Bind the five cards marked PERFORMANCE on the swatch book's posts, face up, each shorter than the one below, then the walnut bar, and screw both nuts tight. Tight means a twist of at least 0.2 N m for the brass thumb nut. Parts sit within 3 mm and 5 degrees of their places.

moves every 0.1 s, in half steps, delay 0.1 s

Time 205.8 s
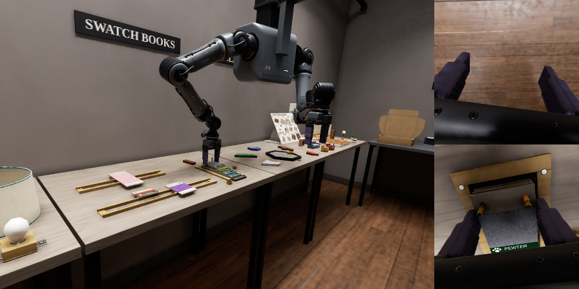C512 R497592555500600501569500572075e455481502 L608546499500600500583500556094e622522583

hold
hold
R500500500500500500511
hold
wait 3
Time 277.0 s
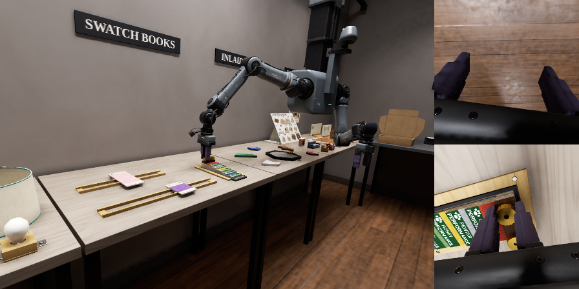C512 R489586554500600500452500588024e541462581 L707587569500600500583500556094e720563653

R498502499500610500500
R498502499499608502500
R500502500499608502500
R499502502500610500500
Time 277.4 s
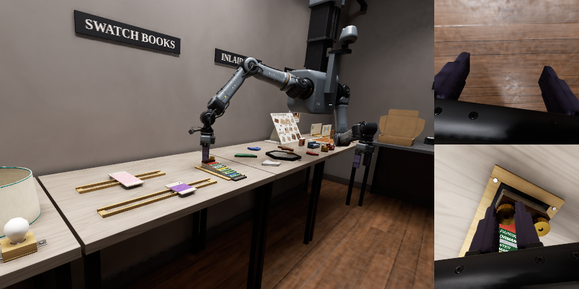C512 R489586554500600500533500595024e538463587 L707587569500600500583500556094e720563653

R499502502500610500500
R499502502500608500500
R499502502500608500500
R499502502500610500500
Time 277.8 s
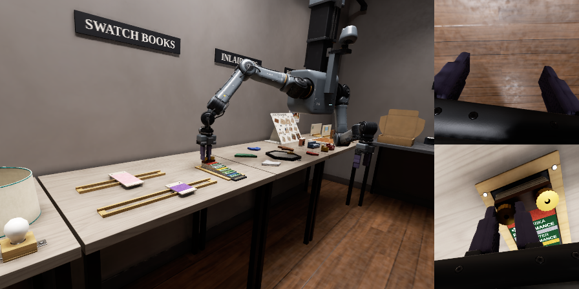C512 R489586554500600500592500539024e535467593 L707587569500600500583500556094e720563653

R499502502500610500500
R499502502500608500500
R499502502500608500500
R502502501500610500500
